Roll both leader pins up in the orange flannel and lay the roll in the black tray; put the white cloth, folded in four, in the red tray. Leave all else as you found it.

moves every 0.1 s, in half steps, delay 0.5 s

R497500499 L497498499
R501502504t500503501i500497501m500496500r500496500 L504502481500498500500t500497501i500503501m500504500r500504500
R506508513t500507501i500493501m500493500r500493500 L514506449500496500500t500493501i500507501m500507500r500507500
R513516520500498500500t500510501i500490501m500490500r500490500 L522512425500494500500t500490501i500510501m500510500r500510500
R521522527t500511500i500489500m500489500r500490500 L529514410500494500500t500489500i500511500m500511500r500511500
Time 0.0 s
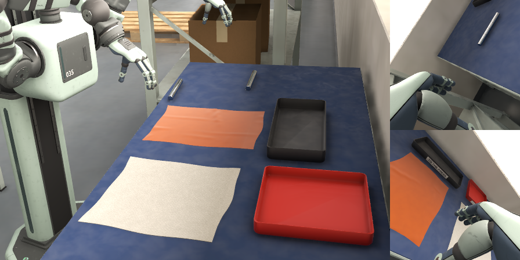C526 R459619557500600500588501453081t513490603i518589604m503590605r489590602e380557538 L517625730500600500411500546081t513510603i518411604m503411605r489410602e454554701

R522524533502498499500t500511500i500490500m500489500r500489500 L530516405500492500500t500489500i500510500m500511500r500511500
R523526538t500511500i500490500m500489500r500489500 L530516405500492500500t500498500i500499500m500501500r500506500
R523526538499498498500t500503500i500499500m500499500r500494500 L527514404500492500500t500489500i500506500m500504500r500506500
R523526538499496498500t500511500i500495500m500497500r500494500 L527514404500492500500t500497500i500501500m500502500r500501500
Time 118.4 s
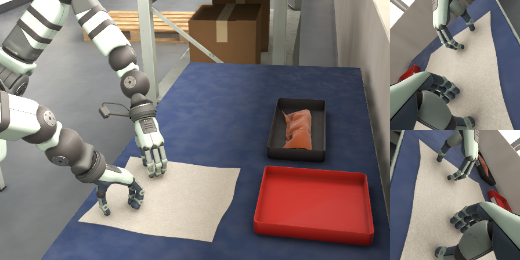C526 R455656469500600500584500554044t511512604i518568605m503568605r490568602e396567412 L467656510501600500461501592043t512488604i517433605m503432605r489432602e422557564

R467506508t504495500m501496500 L462506511t506506500m502503500
R468508507m501496500 L462506509t505505500
R467508505t504496501m501496500 L462506509m502504499
R472508505m501495500 L470506509m501504499
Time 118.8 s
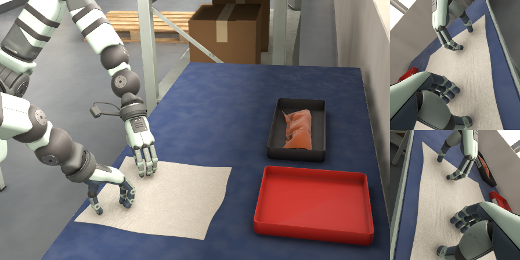C526 R449656471501600500584499555043t511513604i518568605m503570605r490568602e394565412 L460656511501600500461501592042t509486604i518432605m503430606r489432602e418554566

L480506506m501504500
R488508501 Li500501500m500503500
Rt505494501 Lt504503501m499500500
Li499501500m499500500
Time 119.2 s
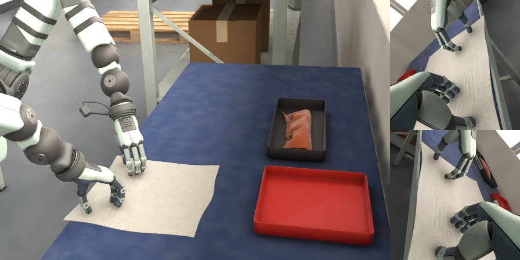C526 R444656472501600500584499554045t512511604i518568605m503569605r490568602e393564412 L455656513501600499461501592046t513490604i518432605m503430606r489432602e415553568

R490496500t506490500i500503500m500501500r500503500 L492494503t504507501i499497500m499496500r500496500
R490474500t506486500i500505500m500504500r500505500 L494472502t504510500i499495500m500493500r500495500
R494454499500498500500t502490499m500506500 L500452493500502500500t501507500i500495500m500494500
R492450496500494500500t497499500 L509446477500508500500t497501499m500497500
R492462491502486499500t496504500 L521460452500514500500t497498500i501500500
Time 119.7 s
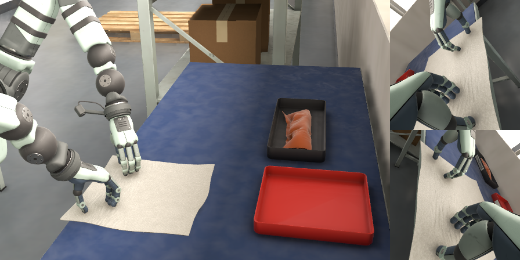C526 R442656472501600500584499555042t511513604i518568605m504567605r490568602e392563412 L452656513501600500461501592044t512489604i518432605m504434605r489432602e414552568

R493480490500476500500 L534480429500522500500t497497500
R493490490500470500500 L541492414500526500500
R493492493500468500500 L541496411500528500500
R490492492500466500500 L540494413500528500500
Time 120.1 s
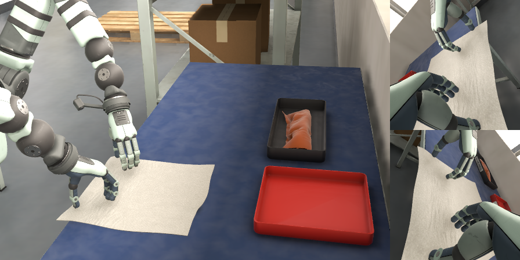C526 R441649472500600500583500556058t517501604i518572605m504571605r490573602e386560411 L452649512500600500462500593057t516497605i517427605m503428605r489427602e408549568

R487492492500466500500 L538494414499528498500
R489494491500468500500 L540494413499528498500
R489496491500468500500 L540494413499526498500
R489496491500468500500 L541494414499526498500
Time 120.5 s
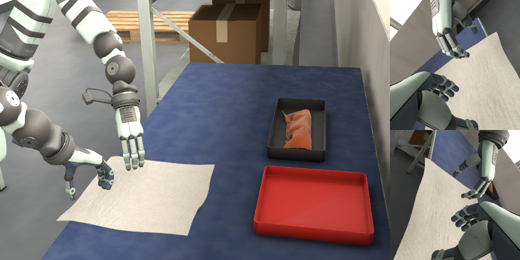C526 R440645471500600500573500568055t513505605i518572605m504572605r490573602e383561406 L459645499500600500476500597054t513495605i518428605m503427605r489427602e415551560

R489494491500468500500 L541494414500528500500
R490494492500470500500 L538494421500526500500
R491496494500474500500 L534494433497520499500
R493496497498484501500 L523496455497514499500
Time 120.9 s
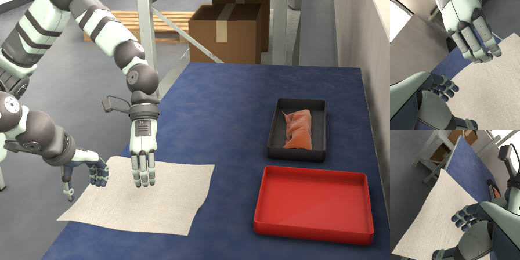C526 R438643468500600500551500586054t513505605i518573605m504572605r490573602e381564401 L469643477500600501500499600054t513494605i518428605m503427605r489427602e428562542

R496498501498494501500 L509496482499506498500
R497498502500498500500
hold
hold
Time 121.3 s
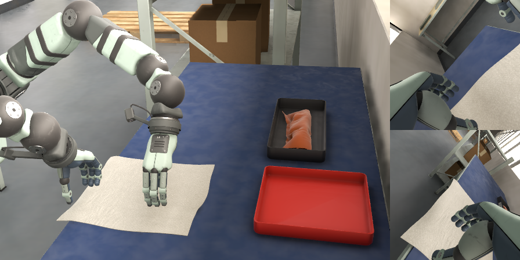C526 R436643466500600501529499596054t513505605i518573605m504572605r490573602e381565400 L478643459499600501520499598054t513494605i518428605m503427605r489427602e436578529

hold
hold
R499500503 L499500506
R498500504
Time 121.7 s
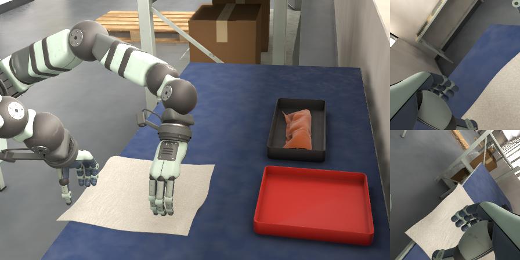C526 R435642466500600500524500597054t513505605i518573605m504572605r490573602e381565400 L480642454500600501524500597054t512494605i518428605m503427605r489427602e437581526

hold
hold
hold
Li499499500m500501500
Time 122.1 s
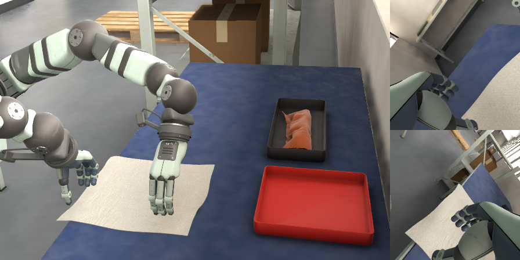C526 R435642466500600500524500597054t513505605i518573605m504572605r490573602e381565400 L481642454500600500524500597054t512494605i518428605m503427605r489427602e437581527

Lt500504500i498495501m500509498r500505499
Lt500510500i497489500m501528483r500520492
Lt500514499i496486499m501533468r501535474
Lt500513498i496489498m501525465r502533462
Li498494498m500510477r502518464
Lm501503490r501505478
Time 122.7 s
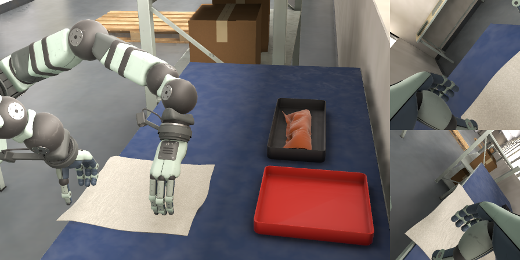C526 R435642466500600500524500597054t513505605i518573605m504572605r490573602e381565400 L481642455500600500524500597054t512494605i518428605m503427605r489427602e437581527

Lm501501495
Lm501500496r500500497
hold
hold
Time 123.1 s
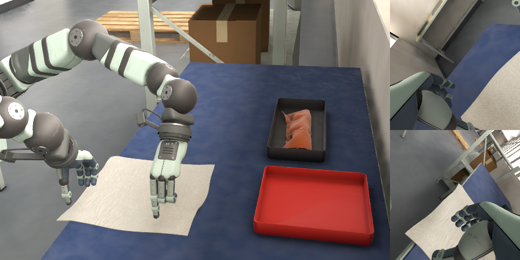C526 R435642466500600500524500597054t513505605i518573605m504572605r490573602e381565400 L481642455500600500524500597059t512508604i513412604m505463571r491465571e437581527

hold
hold
hold
hold
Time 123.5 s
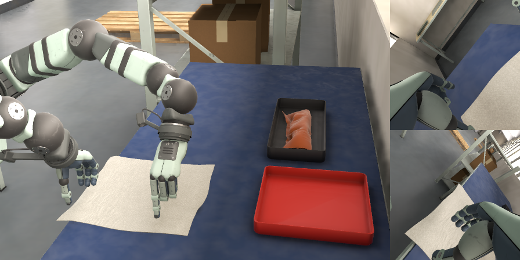C526 R435642466500600500524500597054t513505605i518573605m504572605r490573602e381565400 L481642455500600500524500597059t512511603i513414605m505464564r492466556e437581527

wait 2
R497516502e512514497 L496516508t500496501i499501500
R495534503500498500500 L495534511500498500500t500491501i499504500
R495542503 L497540507t500488501i500507500
R496540505 L497540502t500487501i500508500
R498534504 L493536497502500499500t500494500i500506499
R498528501502500499500 L494528494t500495500i500500499
R498516501 L497514495i500502499
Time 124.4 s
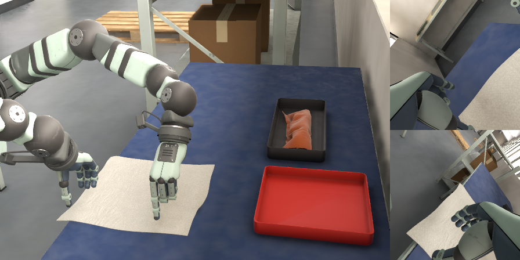C526 R435645466500600500524500597054t513505605i518573605m504572605r490573602e382566400 L480645455500600500524500597056t512509603i513417606m506464563r492466556e437581527

R498506501 L499504498t500496500i500502500m500500499r500500499
Lt501489500i501510500m500500498r500500498
Lt500499500i500502500m499500500r500500499
Lt500502500i500499500r500500501
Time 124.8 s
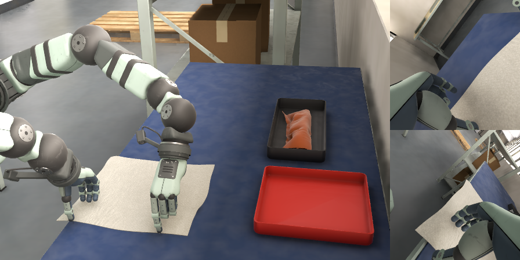C526 R434654466500600501523499597054t513505605i518573605m504572605r490573602e387570400 L480654455500600501523499597039t513496604i512426606m506464563r492466556e438585525

R498498501 L497498502m500500501r500500501
Lt500503500
R497496502 Li500499500
hold
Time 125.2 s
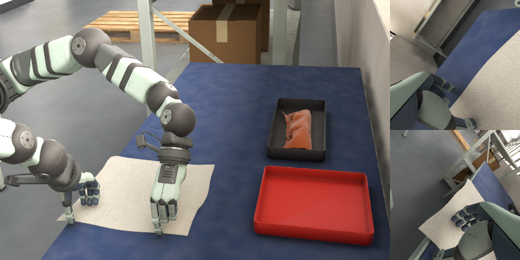C526 R434655466500600501523499597054t513505605i518573605m504572605r490573602e387571399 L480655454500600501523499597030t513490604i513431605m506464562r492466555e438585525

R498498501
hold
hold
R498502501 L498500501
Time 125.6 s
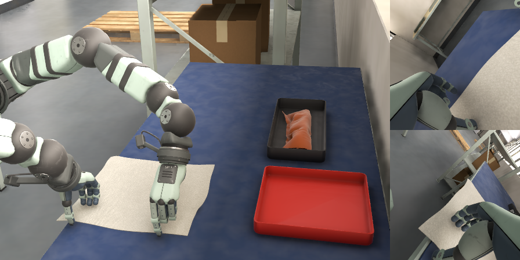C526 R434655466500600501523499597054t513505605i518573605m504572605r490573602e387570399 L480655454500600501523499597035t513494604i513428605m505464562r492466555e438585525

R498504501 L498504501
R498506501 L497506502
R499508503 L498508504
R499508503 L498508504
R498510501m499501500
hold
